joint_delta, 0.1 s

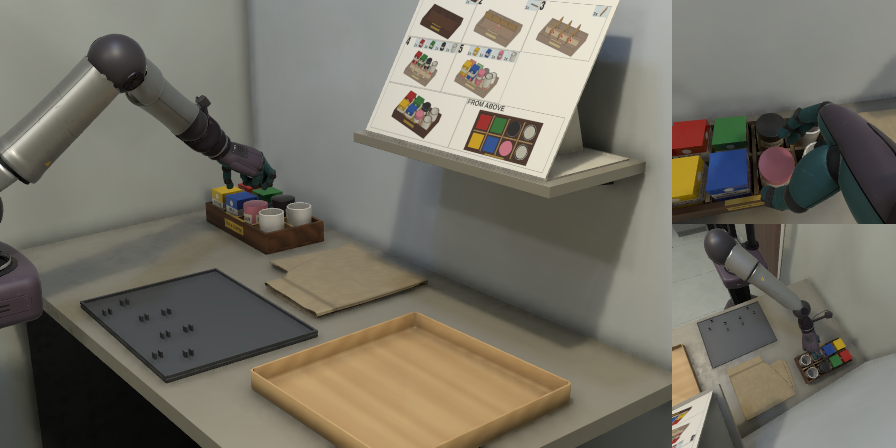R joints 18 50 49 88 -95 32 122, 707 171 134, 26 46 -85, 87 -50 0, 59, tips 15 9 125, 24 84 126, 7 84 126, -10 40 66, -22 40 59. Torso joints 629. Base. Camera -342 -1607 717, 56 77 -32, 81 -59 -2

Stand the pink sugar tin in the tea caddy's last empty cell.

R514475520516525511484528t500482500i500518500m500518500r500500500l501499501 B500500500
